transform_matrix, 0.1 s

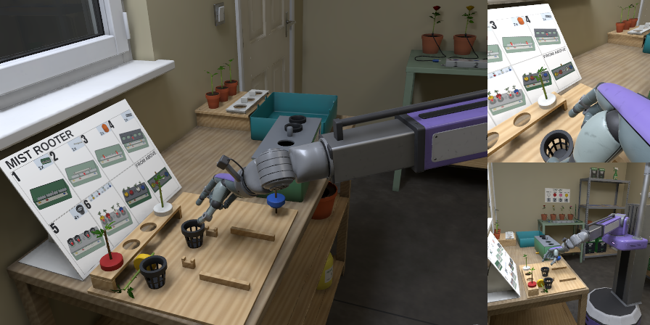R 769 299 100, 58 38 -72, 53 -85 -2, 38, tips 15 8 122, 15 87 122, 6 36 87, -9 31 78, -18 32 70. Camera 338 1007 616, 37 -82 -44, -92 -39 -5
matrix: 0.621 0.530 0.578 0.769 0.372 -0.848 0.378 0.299 0.690 -0.020 -0.724 0.100; gripper: 0.038; thumb: 0.015 0.008 0.122; index: 0.015 0.087 0.122; middle: 0.006 0.036 0.087; ring: -0.009 0.031 0.078; little: -0.018 0.032 0.070

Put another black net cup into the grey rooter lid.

matrix: 0.622 0.529 0.577 0.776 0.372 -0.848 0.378 0.303 0.690 -0.020 -0.724 0.082; thumb: 0.015 0.009 0.122; middle: 0.006 0.037 0.086; ring: -0.009 0.032 0.078; little: -0.018 0.033 0.070
